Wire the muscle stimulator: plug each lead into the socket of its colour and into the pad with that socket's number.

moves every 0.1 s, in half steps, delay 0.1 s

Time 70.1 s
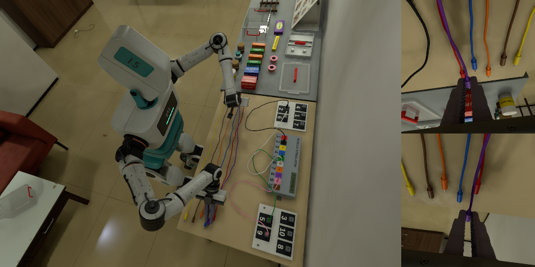C557 R465763288483579441595496469010e427679280 L516763459521579558404504529010e491675486

R565464494517520475500 L517466424472480490500
R574470486517522473500 L520466406471480489500
R574474481517520473500 L518466398471482489500
R574476479517520473500 L518470398470482491500
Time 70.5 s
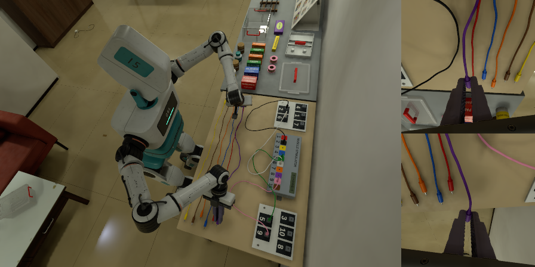C557 R478757286489587452588486454010e424678279 L519756443519587545402514515010e491673483

R572478477517520473500e492494497 L518472398468482490500
R573478476517520473500 L518474398469482488500
R572478475515518472500 L517474399471480489500
R572482475515518472500 L519476401471480489500
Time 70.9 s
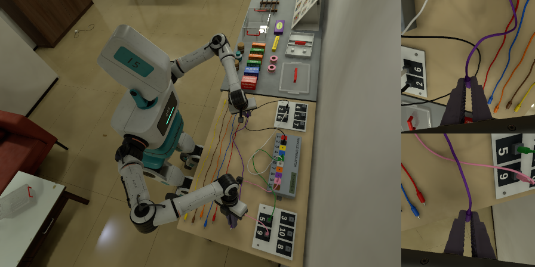C557 R496751281503594466574475437010e423677279 L523749418521594526403524494010e493671473

R570482473517520473500 L521476400469482488500
R571482476517520473500 L521476400469482488500e500492461
R571482476517520473500 L520476402469482488500
R571484476515520472500 L521478400469482488500
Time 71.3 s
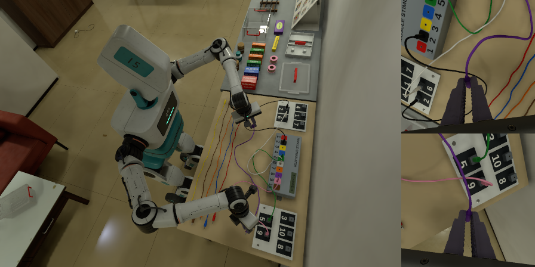C557 R511747275518596477558471424010e425680279 L528744396527596508408528474010e494670464

R571484476515520472500 L525480402471482489500
R571486476517520473500 L526480404471482489500
R569486475517520473500 L528482405469480488500
R569486475517520473500 L531484404469480488500
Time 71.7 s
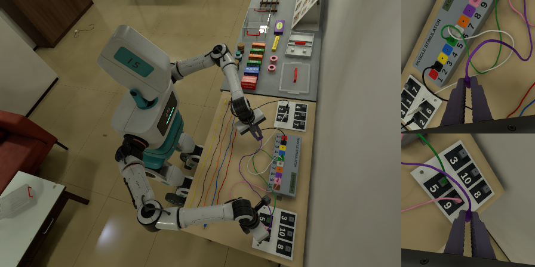C557 R527744270534593486539472412010e428683281 L533740374535593491415527455010e494672454

R569486475515520472500 L534484407469482488500
R569490475515520472500 L538486407469482488500
R568494477517520473500 L545488412469482488500
R568496477517520473500 L551490414469482488500
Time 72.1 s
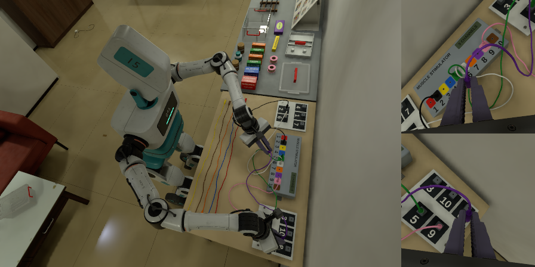C557 R540742265549587490522477405010e432685282 L540737356543588478424522439010e493674446

R563508476517520473500 L559498419469480488500
R555526478517522473500 L562510429469480488500
R531548483515522472500 L546544452470480486500
R506562492515520472500e460532467 L523574474470482486500
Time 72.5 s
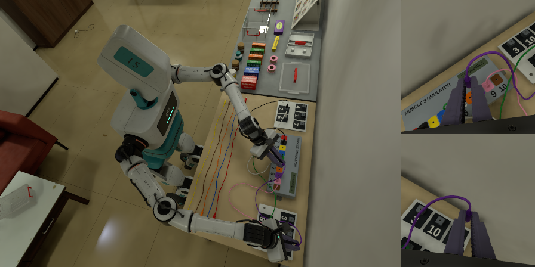C557 R553746261564577492503487401010e437692286 L553738340554578467436512425010e491680434

R485566497517520473500e443528460 L497580493470482486500e511526512
R476560503516518474500 L483568507472482490500e512526525
R478546507510510485500 L480548511482490495500
R485532507 L487534508493496500500
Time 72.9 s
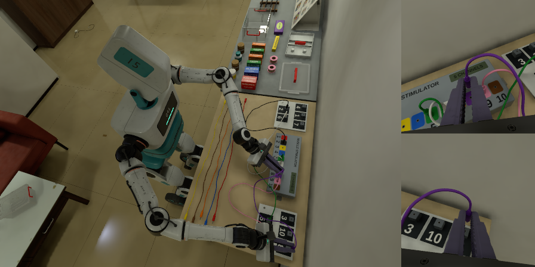C557 R549760260576564490487500401010e425700277 L551755339565564459446500416010e494690437

R493516503 L495516504
R497506500500500500500
hold
hold
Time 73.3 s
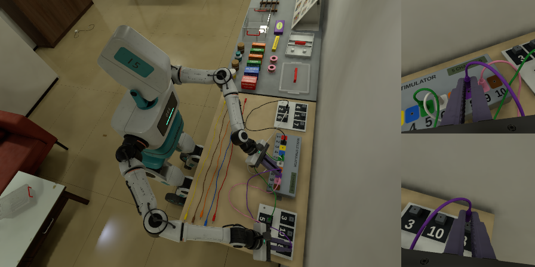C557 R548762261576564490487500401010e425700277 L550757339565564459447500415010e494691438

L500500500
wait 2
R500500500
R500504497501500498500 L500506503
R499510494 L501512506
R499512494 L502514504498500499500
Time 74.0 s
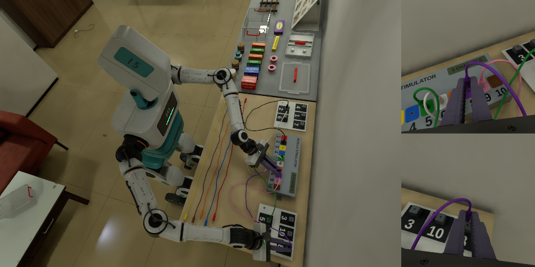C557 R548763260577564491487501401010e424701277 L551758340565564459447500415010e494691438

R498512499 L500512500
R500512500 L500514500
R500516500 L500518500
R497522500500500503500 L499522502502500501500
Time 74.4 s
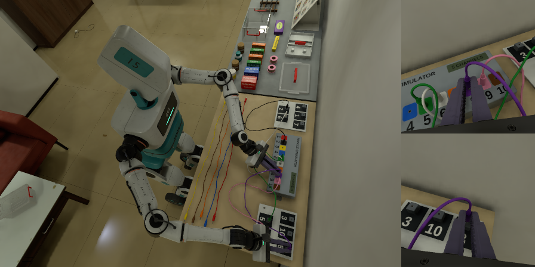C557 R548766260577563491487501401010e425702277 L551761340565564459447499415010e494693438

R497530500501500506500 L498528503504500505500
R494544501501500508500 L498534503
R492554501502500511500 L497540505504500508500
R490556500502500514500 L497540505506500509500
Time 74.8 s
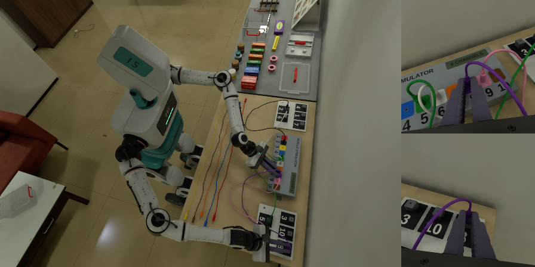C557 R548769260577563491487501401010e426705278 L551763340565564458447499415010e494696437

R489558502 L497542505508500510500
L498544506
hold
hold
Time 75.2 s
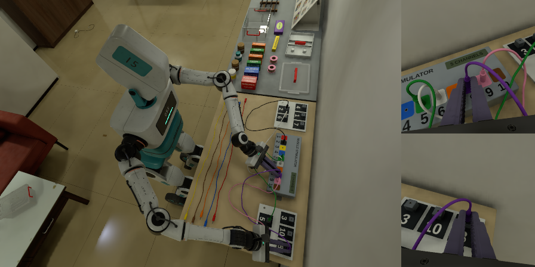C557 R548769260577563491487501401010e426705278 L551763340565564458446500416010e494696437

R492540501500500510500 L498530503505500506500
R497522500499500504500 L499518502503498502500e498496499
R497508500500498503500 L500506500502498501500e498488499
R500498500500498500500 L500498500502500501500e500492500
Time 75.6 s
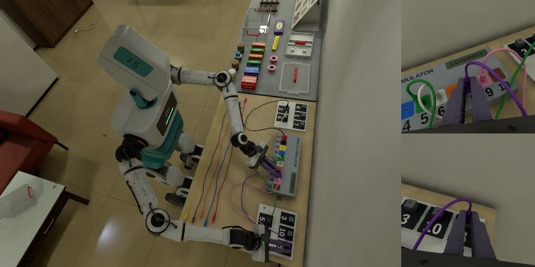C557 R548769260578562490487501401010e425704278 L551763340565563459447500415010e494695437

R500496500500500500500 Le500494500
L500496500500500500500
hold
hold
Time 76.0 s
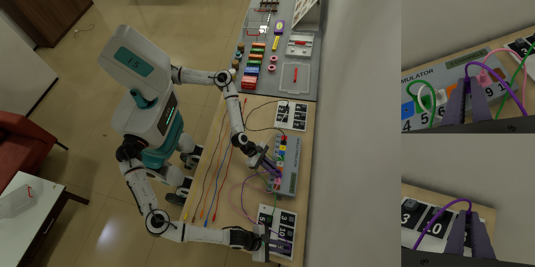C557 R548769260577563491487501401010e425704277 L551763340565564459446500416010e494694437

R500496500500500500510 L500496500498500499510
R500496500500500500509 L500498500498500499509
hold
hold
hold
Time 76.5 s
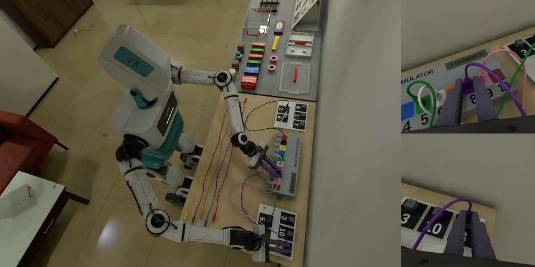C557 R548768260578562491487501401019e425703278 L551763340565563458446500416019e494694437

hold
L499502502
R489496502 L491494506
R478488504499498502500 L482484515502500501500
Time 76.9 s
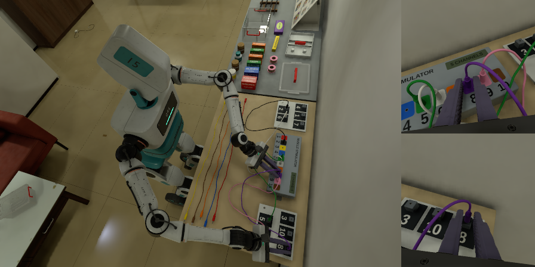C557 R547768260577563491487501401019e424703277 L550763341565563459446500416019e495694438

R464474506493492510500 L473474525514508505500
R454466509485484521500 L467466536525516510500
R448460512483480527500 L463460557529518511500
R445460515483480527500 L461458576529518511500
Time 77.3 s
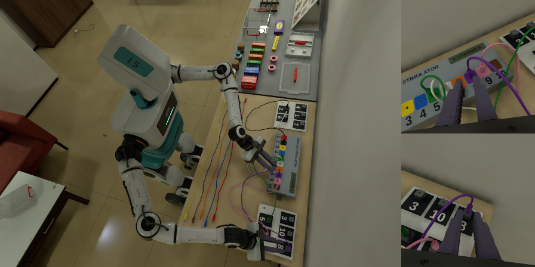C557 R538761262570571492498491400019e418696274 L543755349558572463439509422019e495683445

R446462518483480527500 L465462588531518512500
R445466520483480527500 L472468595531520512500
R443470521483480527500 L477476599531520512500
R444472524482480529500 L480482601530518514500e489464561
